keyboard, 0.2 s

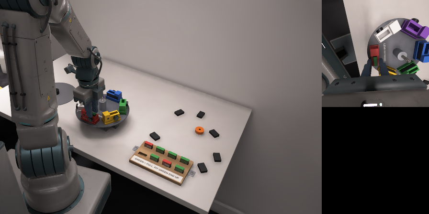R -194 649 795, 2 100 3, 46 -4 89, 21. Camera 759, 5 61 79, 100 -8 0

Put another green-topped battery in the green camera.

> d3 r12 s1
